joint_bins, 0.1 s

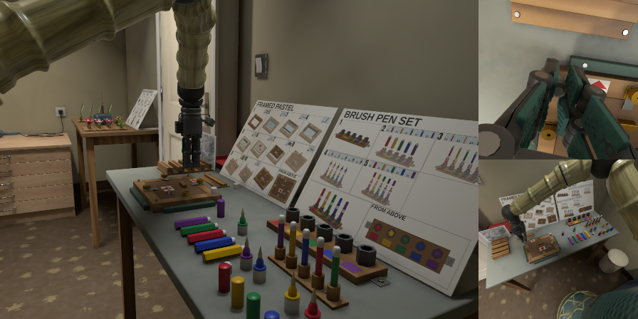R joints 122 5 50 89 -51 -60 80, 757 116 874, 0 0 -100, -33 -95 0, 11. Torso joints 521. Camera 160 -872 1124, 61 76 -21, 78 -62 2

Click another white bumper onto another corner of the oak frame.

128 128 128 128 128 128 128 0 128
